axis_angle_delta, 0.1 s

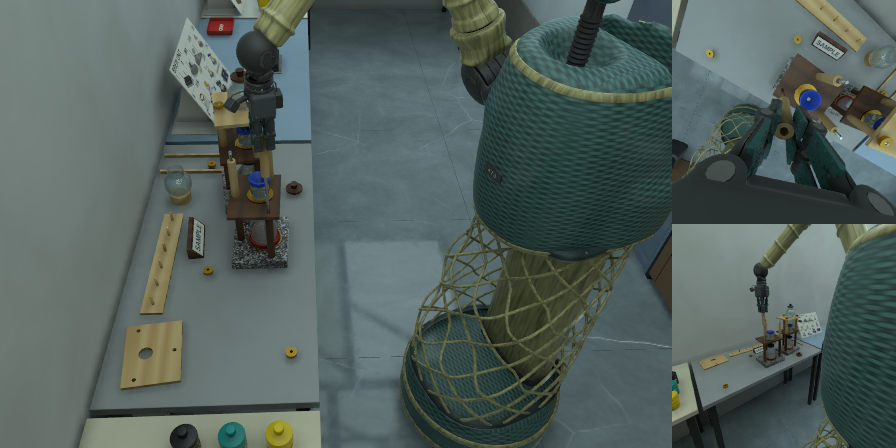R 663 -294 1175, 0 -4 -100, -12 -99 4, 17. Base. Camera 993 786 1972, -32 -65 -69, -91 42 2

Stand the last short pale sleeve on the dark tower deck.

position: 0.0 -0.1 -1.0; rotation: 1.00 -0.09 0.00 1.0; gripper: 0.9
base: 0.0 0.0 0.0
